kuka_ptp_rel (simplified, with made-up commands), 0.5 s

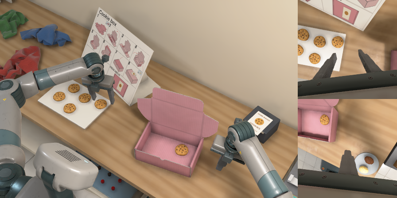R joints 69 51 -60 109 -94 95 -132, 589 -265 168, 6 21 -98, 10 -98 -20, 0. L joints 80 44 -81 85 75 -85 50, 721 329 119, 16 3 -99, 18 -98 0, 75. Torso joints 768. Base. Camera -335 -474 1581, 58 32 -75, 46 -89 -2

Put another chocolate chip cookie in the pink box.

R: PTP_REL {A1 -0.02, A2 0.05, A3 0.01, A4 0.06, A5 0.01, A6 -0.02, A7 0.01}
R: GRIP(0.5)
L: PTP_REL {A1 -2.98, A2 -0.67, A3 0.18, A4 -6.54, A5 -1.45, A6 3.68, A7 -4.41}
L: GRIP(75.4)
